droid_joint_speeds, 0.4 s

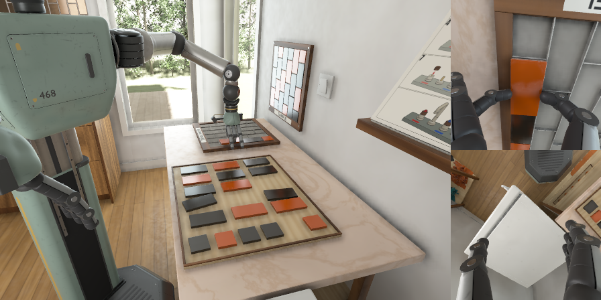R joints -36 134 44 116 -72 30 61, 469 -289 290, 0 0 -100, 0 100 0, 126, tips 0 -75 145, 23 74 147, 0 74 147, -23 74 147. L joints 84 108 -109 102 -65 -2 37, 247 627 28, 2 -2 -100, -70 71 -3, 42, tips 0 31 130, 23 -100 131, 0 -29 131, -23 -101 130. Torso joints 793. Base. Camera 782 -355 520, -45 78 -44, 87 50 0

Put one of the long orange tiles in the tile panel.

[0.00, 0.00, 0.00, 0.00, 0.00, 0.00, 0.00, 0.00, 0.000, 0.000, 0.000, 0.000, 0.000, 0.000, 0.000, 0.000, 0.000, 0.000, 0.000, 0.000, 0.01, -0.04, -0.07, -0.04, 0.06, 0.00, -0.02, 0.78, 0.000, 0.000, 0.000, 0.000, 0.000, 0.000, 0.000, 0.000, 0.000, 0.000, 0.000, 0.000, 0.000, 0.000, 0.000, 0.000]
